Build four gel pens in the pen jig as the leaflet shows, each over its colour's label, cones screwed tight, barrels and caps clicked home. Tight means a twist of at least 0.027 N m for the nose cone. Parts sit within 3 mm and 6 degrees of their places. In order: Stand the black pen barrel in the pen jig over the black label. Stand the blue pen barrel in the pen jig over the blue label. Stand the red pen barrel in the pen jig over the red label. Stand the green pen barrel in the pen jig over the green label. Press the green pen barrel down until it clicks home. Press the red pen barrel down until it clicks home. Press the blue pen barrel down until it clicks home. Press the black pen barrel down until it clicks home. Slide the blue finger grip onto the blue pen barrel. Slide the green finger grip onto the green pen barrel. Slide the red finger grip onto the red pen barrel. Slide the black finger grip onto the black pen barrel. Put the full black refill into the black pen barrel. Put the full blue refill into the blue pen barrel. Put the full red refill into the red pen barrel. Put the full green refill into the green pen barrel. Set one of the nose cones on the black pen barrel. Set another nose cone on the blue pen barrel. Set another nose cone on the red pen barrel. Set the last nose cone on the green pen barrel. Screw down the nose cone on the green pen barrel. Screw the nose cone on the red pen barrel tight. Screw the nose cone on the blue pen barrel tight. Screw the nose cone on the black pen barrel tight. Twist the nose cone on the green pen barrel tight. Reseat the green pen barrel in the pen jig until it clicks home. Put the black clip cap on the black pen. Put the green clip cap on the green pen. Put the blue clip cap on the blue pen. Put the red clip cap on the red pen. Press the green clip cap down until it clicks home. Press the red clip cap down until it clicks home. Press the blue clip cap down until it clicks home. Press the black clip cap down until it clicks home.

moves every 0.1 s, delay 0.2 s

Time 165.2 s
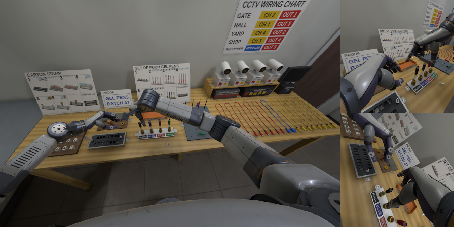C549 R456628347497600501427497568068t515491624i517604625m506543579r490540566l479539559e554602313 L426630342572568511486530406024t515473624i521434626m504434626r488433622l473431609e369599234 E493549

Rm500500498
Rm500500499
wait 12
R516496507t500516501i500488501
R532492515500501500500
R546489522t500513500i500488500
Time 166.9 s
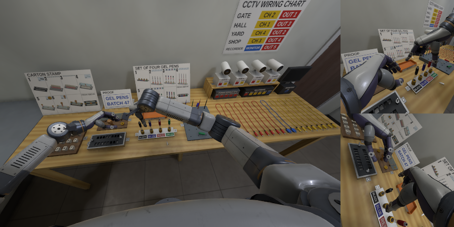C549 R456628347497600501427497568070t515489623i515603625m506544574r490540566l479539559e555602313 L426630342572568511486530406024t515473624i521434626m504434626r488433622l473431609e369599234 E493549

R550488524t500512500i500490500e540489501
R553487525500500499500t500514500i500488500
R552488525t500514500i500488500
R552492524t500511500i500489500
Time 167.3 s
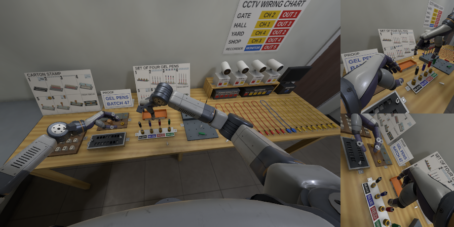C549 R472624354496600501428497569044t515507624i515588626m506544574r490540566l479539559e567600313 L426630342572568511486530406024t515473624i521434626m504434626r488433622l473431609e369599234 E493549

R552494525499501499500t500509500i500488500
R554497526t500508500i500488500
R553498525t500509500i500494500
R553500525500501500500t500503500i500494500
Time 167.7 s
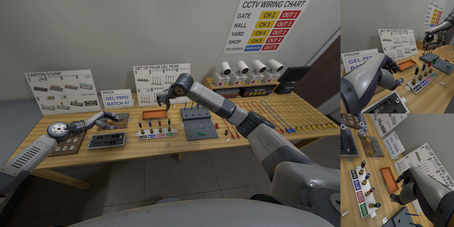C549 R493621364498600501428498569021t515522624i515572626m506544574r490540566l479539559e583596311 L426630342572568511486530406024t515473624i521434626m504434626r488433622l473431609e369599234 E493549

R553500525500501499500t500504500
R554501525500501499500t500502499i500495499r500500499
R552500525500501499500t500506499i501493498m500500497r500500497l500500498
R553503525t500501500i499500500m501500500r499500500l500500501
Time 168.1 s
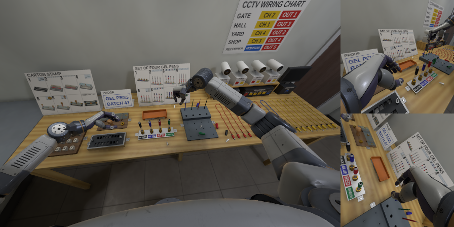C549 R515620375498600500429499570009t515529625i516563626m506544574r490540566l479539559e594593307 L426630342572568511486530406024t515473624i521434626m504434626r488433622l473431609e369599234 E493549

R552505525m500500501r500500501l500500501e515491494
R553509525i499503501
R551512525500501499500
R551515524
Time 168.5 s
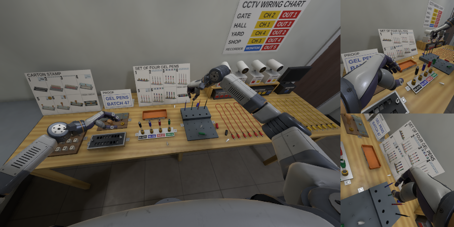C549 R539622386499600500429499571006t515532624i515562626m506543574r490540566l479539560e603589303 L426630342572568511486530406024t515473624i521434626m504434626r488433622l473431609e369599234 E493549

R547515523
R537512518
R526509512
R513504507
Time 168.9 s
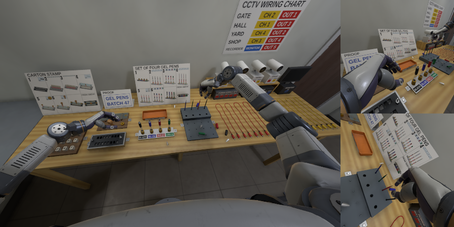C549 R557627395500600500430500571006t515531624i515562626m506544574r490540566l479539560e603588303 L426630342572568511486530406024t515473624i521434626m504434626r488433622l473431609e369599234 E493549

R505501503
hold
hold
hold
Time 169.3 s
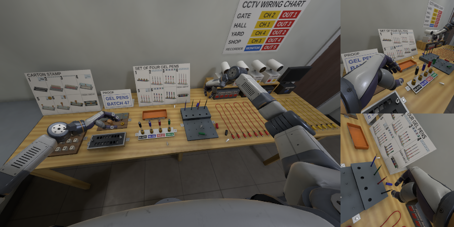C549 R564629398500600500430500571006t515531624i515562626m506544574r490540566l479539560e602588304 L426630342572568511486530406024t515473624i521434626m504434626r488433622l473431609e369599234 E493549

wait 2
R500509498
R500518497501501500500
R501523498
R501521500
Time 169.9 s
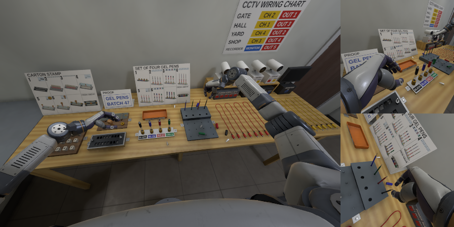C549 R564631398500600500430500571006t515531624i515562626m506544574r490540566l479539560e602588304 L426630342572568511486530406024t515473624i521434626m504434626r488433622l473431609e369599234 E493549

R500517500
R499513500
hold
R500502500
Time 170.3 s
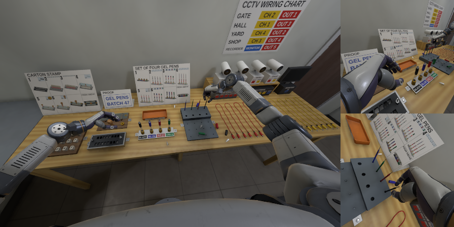C549 R565640397500600501430499572006t515531624i515562626m506544574r490540566l479539560e602592302 L426630342572568511486530406024t515473624i521434626m504434626r488433622l473431609e369599234 E493549

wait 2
Rt500505500i501494500
hold
Rt500505500i501493500
Rt500504500i501494500
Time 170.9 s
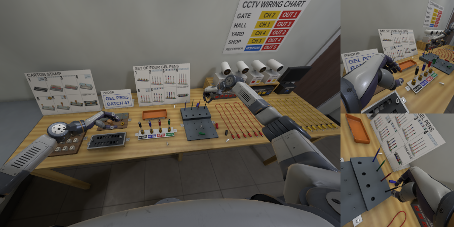C549 R565640397500600501430499572002t516534624i516559626m506544574r490540566l479539560e601592302 L426630342572568511486530406024t515473624i521434626m504434626r488433622l473431609e369599234 E493549

Rt499504500i500494499
Rt500502499i501496498
Rt500504498i500495498m500500498r500500498l500500498
Rm500500497r500500497
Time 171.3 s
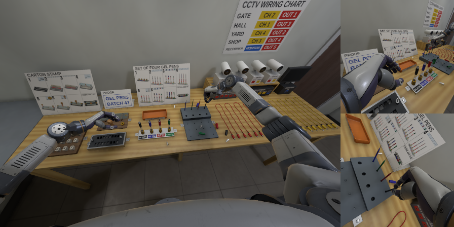C549 R565640397500600501430499572000t515537625i516554626m506544574r490540566l479539560e601592302 L426630342572568511486530406024t515473624i521434626m504434626r488433622l473431609e369599234 E493549

Ri501496499m500500497l501500497
Rt501503499m500500497r500501498l501501498
hold
hold
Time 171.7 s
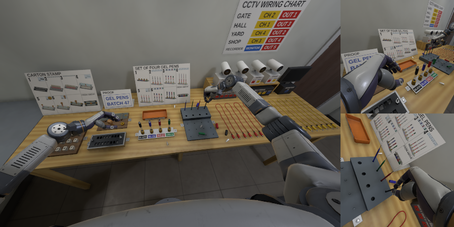C549 R565640397500600501430499572000t515537624i516554626m506544571r490540563l479539557e601592302 L426630342572568511486530406024t515473624i521434626m504434626r488433622l473431609e369599234 E493549

R499483499
R495467497
R480462491e509487500
R464470483500499500500
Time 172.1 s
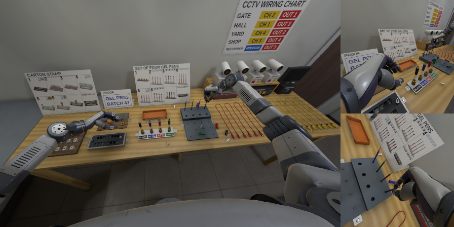C549 R564634397500600501430499572000t516537624i517554626m506544570r491541562l479540556e603590302 L426630341572568511486530406024t515473624i521434626m504434626r488433622l473431609e369599234 E493549

R454476479
R451478478
R450480478
R449482477
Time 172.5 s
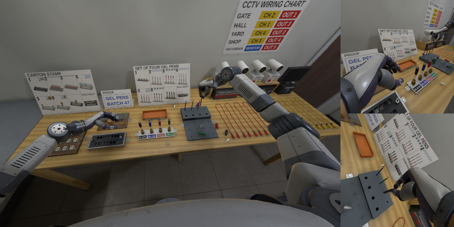C549 R547623389500600501430499571000t516537624i517554626m506544570r491541562l479540556e604588302 L426630342572568511486530406024t515473624i521434626m504434626r488433622l473431609e369599234 E493549

R449485476499499500500
R448488477
R447492477e481501512
R447495476500499500500
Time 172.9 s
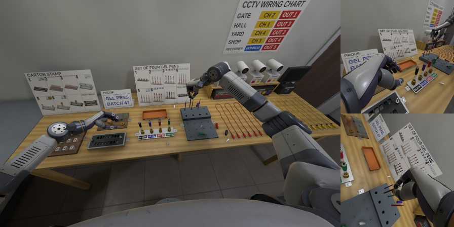C549 R529617381500600501430500571000t516537624i517554626m506544570r491541562l479540556e601589305 L426630342572568511486530406024t515473624i521434626m504434626r488433622l473431609e369599235 E493549

R448496476
R447496476499499501500
R446497476499499501500
R447496476500499500500
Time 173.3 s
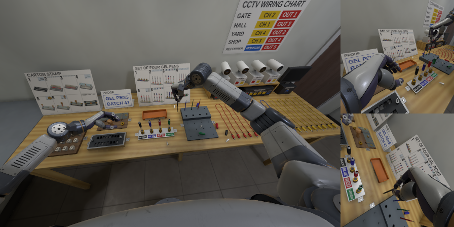C549 R505614370500600501429500570000t516537624i517554626m506544570r491541562l479540556e589590311 L426630342572568511486530406024t515473624i521434626m504434626r488433622l473431609e369599234 E493549

R447496476500499500500
R448494476500499500500
R447492476500499500500
R448491476e458494510
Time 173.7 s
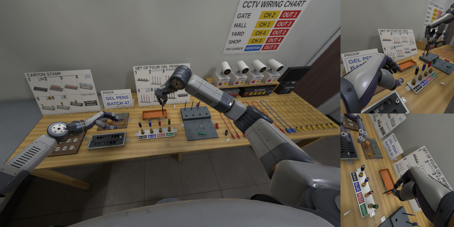C549 R483613360500600500428500569000t516537624i517554626m506544570r491541562l479540556e574592316 L426630342572568511486530406024t515473624i521434626m504434626r488433622l473431609e369599234 E493549

R448491476e457491509
R452490478
R462492483
R473494488
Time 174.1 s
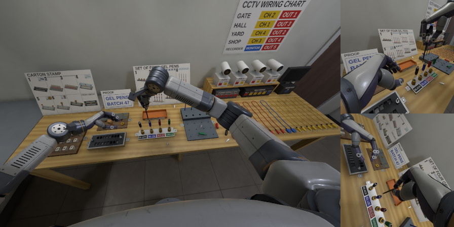C549 R464609352500600500428500569000t516537624i517554626m506544570r491541562l479540556e561590319 L426630342572568511486530406024t515473624i521434626m504434626r488433622l473431609e369599234 E493549

R487497494500499500500
R495499497
hold
hold
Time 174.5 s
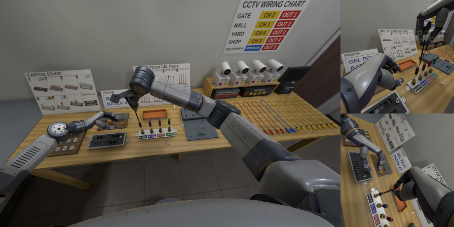C549 R455607348500600500427500568000t516537624i517554626m506544570r491541562l479540556e550588320 L426630342572568511486530406024t515473624i521434626m504434626r488433622l473431609e369599234 E493549

hold
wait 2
R501501500502500501500
R502502499503500503500
R502502499503500503500
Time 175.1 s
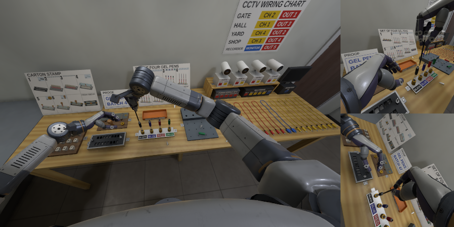C549 R455607348500600501427499568000t516537624i517554626m506544570r491541562l479540556e550588320 L426630342572568511486530406024t515473624i521434626m504434626r488433622l473431609e369599234 E493549

R502501499503500502500
hold
R500501500
hold
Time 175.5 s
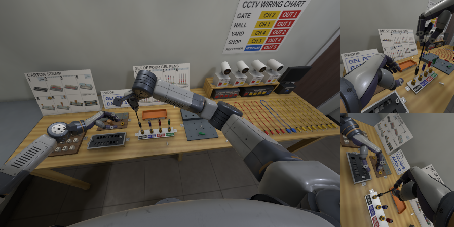C549 R455608347497600505427494568000t516537624i517554626m506544570r491541562l479540556e552590319 L426630342572568511486530406024t515473624i521434626m504434626r488433622l473431609e369599234 E493549

hold
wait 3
R499501500
R499502499
R500504499
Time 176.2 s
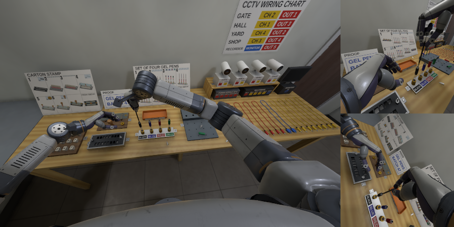C549 R455608348497600505427494568000t516537624i517554626m506544570r491541562l479540556e552590319 L426630342572568511486530406024t515473624i521434626m504434626r488433622l473431609e369599234 E493549

R500504500
R500505500
R500505500
hold
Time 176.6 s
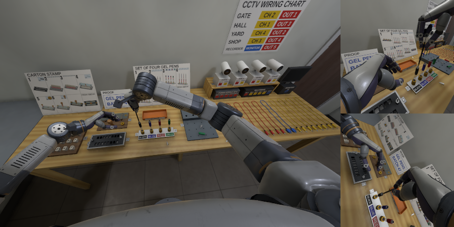C549 R455610348497600505427494568000t516537624i517554626m506544570r491541562l479540556e552590319 L426630342572568511486530406024t515473624i521434626m504434626r488433622l473431609e369599234 E493549

R500501500
hold
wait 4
R500512500
R500524500
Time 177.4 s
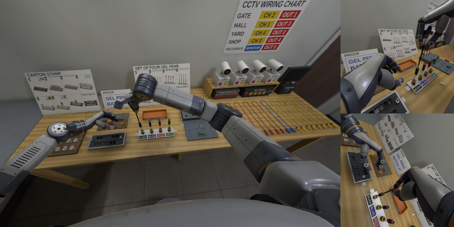C549 R455611347497600505427494568000t516537624i517554626m506544570r491541562l479540556e553591318 L426630342572568511486530406024t515473624i521434626m504434626r488433622l473431609e369599234 E493549

R501532500
R500531500
R500531500
R500530500
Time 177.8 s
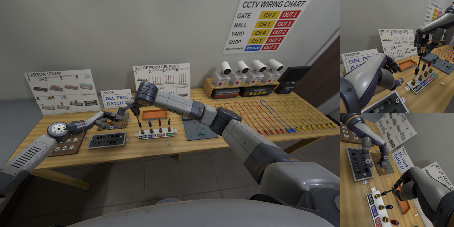C549 R455622347497600505427494568000t516537624i517554626m506544570r491541562l479540556e554597316 L426630342572568511486530406024t515473624i521434626m504434626r488433622l473431609e369599234 E493549

R500524500
R500516500
R500508500
R500503500
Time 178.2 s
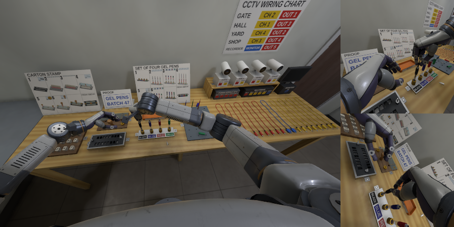C549 R455631347497600505427494568000t516537624i517554626m506544570r491541562l479540556e555601313 L426630342572568511486530406024t515473624i521434626m504434626r488433622l473431609e369599234 E493549

R500500500
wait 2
Rt501502500i500498500
Rt500501500i500499500
Rt500498500i500502500
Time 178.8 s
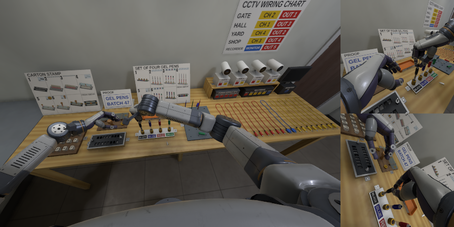C549 R455632347497600505427494568000t516537624i517554626m506544570r491541562l479540556e555602313 L426630342572568511486530406024t515473624i521434626m504434626r488433622l473431609e369599234 E493549

Rt500496499i500506500
Rt500494499i499513500m500500501r500500501l500500501
Rt500495500i498515499m500500503r500500502l500500502
Rt500499501i499506498m500500504
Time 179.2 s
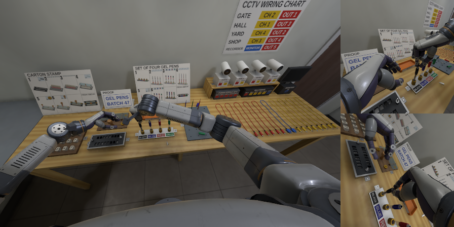C549 R455632347497600505427494568000t516534624i517554626m506544569r491541562l479540556e555602313 L426630342572568511486530406024t515473624i521434626m504434626r488433622l473431609e369599234 E493549

Rt499501501i499500499m500500502r499500502
Ri500497500m500500502l500499501
Rr500499501
Rr500499501l500499501
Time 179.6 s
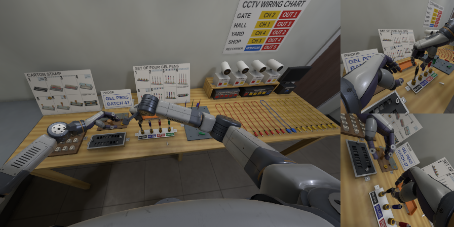C549 R455632347497600505427494568008t515531625i515564625m506544573r490541565l479540558e555602313 L426630342572568511486530406024t515473624i521434626m504434626r488433622l473431609e369599234 E493549

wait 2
R500485500
R502470501e500484509
R510465507
R521474513
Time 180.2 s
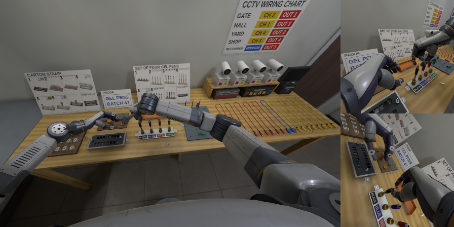C549 R455627347497600505427494568007t515531625i516563625m506544574r490540566l479539559e555599314 L426630342572568511486530406024t515473624i521434626m504434626r488433622l473431609e369599234 E493549

R533488521499501500500
R541499526
R545506529499501499500
R545507529
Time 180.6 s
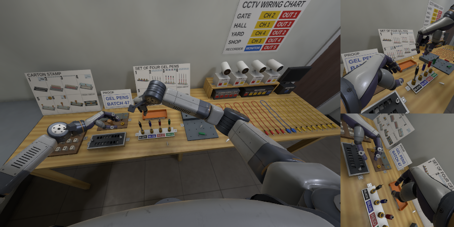C549 R467620355497600505428494569007t515531625i516563625m506544574r490540566l479539559e564595316 L426630342572568511486530406024t515473624i521434626m504434626r488433622l473431609e369599234 E493549

R545507530499501499500
R545507529
R545506529499501499500e528493495
R544506528498501499500
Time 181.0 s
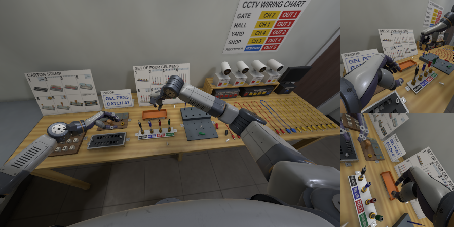C549 R483623365498600504428496569007t515531625i516563625m506544574r490540566l479539559e574595314 L426630342572568511486530406024t515473624i521434626m504434626r488433622l473431609e369599234 E493549

R545506529
R544507529499501500500
R545507529499502499500
R544506528
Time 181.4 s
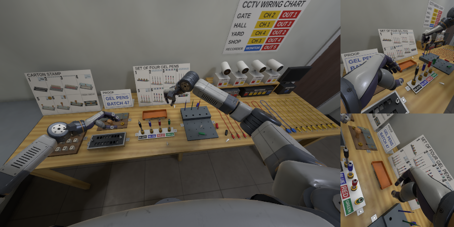C549 R502625377499600502429498570007t515531625i516563625m506544574r490540566l479539559e584592312 L426630342572568511486530406024t515473624i521434626m504434626r488433622l473431609e369599234 E493549

R543506528
R541506526
R532504521499501500500
R522503514
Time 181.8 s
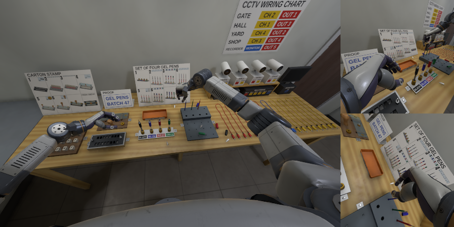C549 R519628388499600501430499571007t515531625i516563625m506544574r490540566l479539559e590591310 L426630342572568511486530406024t515473624i521434626m504434626r488433622l473431609e369599234 E493549

R510501507
hold
hold
hold
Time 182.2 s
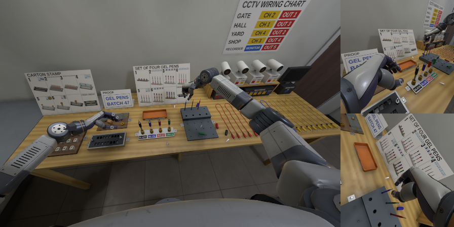C549 R528629393499600500430500572007t515531625i516563625m506544574r490540566l479539559e591590310 L426630342572568511486530406024t515473624i521434626m504434626r488433622l473431609e369599234 E493549

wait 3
R500510499
R499519499500500499500
R499524499
R499521500
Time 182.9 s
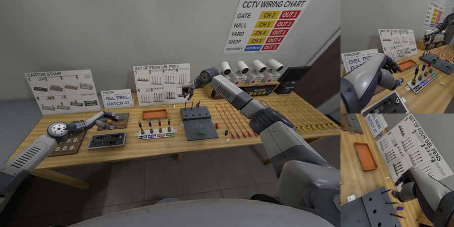C549 R527630393500600500430500572007t515531625i516563625m506544574r490540566l479539559e591590310 L426630342572568511486530406024t515473624i521434626m504434626r488433622l473431609e369599234 E493549

R501518500
R500512501e500502499
R500507500
hold
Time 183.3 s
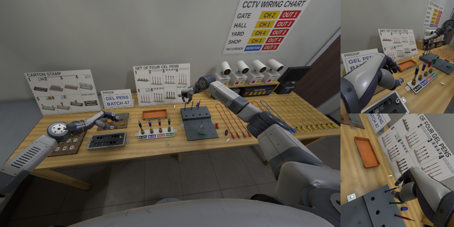C549 R527639393501600500430501572007t515531625i516563625m506544574r490540566l479539559e590594309 L426630342572568511486530406024t515473624i521434626m504434626r488433622l473431609e369599234 E493549

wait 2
Rt500506500i500495500
hold
Rt500506500i500495500
Rt500506500i501495500
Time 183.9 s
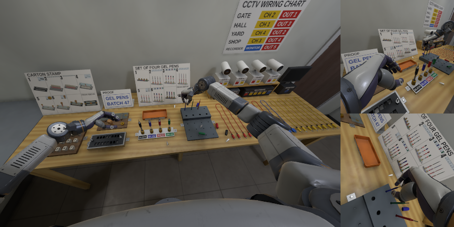C549 R527640393500600500430500572003t515534625i516560626m506544574r490540566l479539559e590593309 L426630342572568511486530406024t515473624i521434626m504434626r488433622l473431609e369599234 E493549

Rt500506500i501495500
Rt500503499i500497499
Rt501505498i501495498m500500498r500500499l500501499
Rm500500497r500501498l500501498
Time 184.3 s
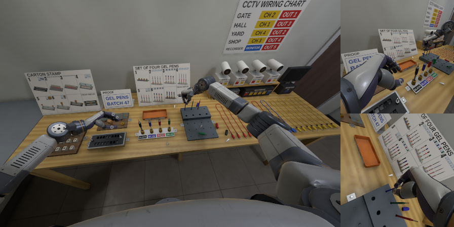C549 R527640393500600500430500572000t515539625i516557626m506544574r490540566l479539559e590593309 L426630342572568511486530406024t515473624i521434626m504434626r488433622l473431609e369599234 E493549

Rm500500497r500500497
Ri500496499m500500497r500500497l501500498
hold
hold
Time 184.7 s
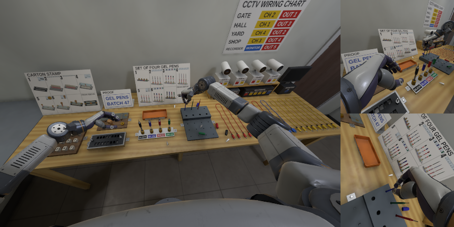C549 R527640393500600500430501572000t515539625i517556626m506544571r490540563l478540557e590593309 L426630342572568511486530406024t515473624i521434626m504434626r488433622l473431609e369599234 E493549

R500484500
R500468500
R500454501
R497454498500499500500
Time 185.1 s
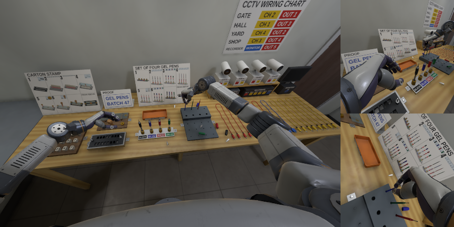C549 R527639393501600499430501572000t515540625i516556626m506544570r490540562l479540556e590593309 L426630342572568511486530406024t515473624i521434626m504434626r488433622l473431609e369599234 E493549

R486457493
R473466487
R462480481500499500500
R455490478e486498507
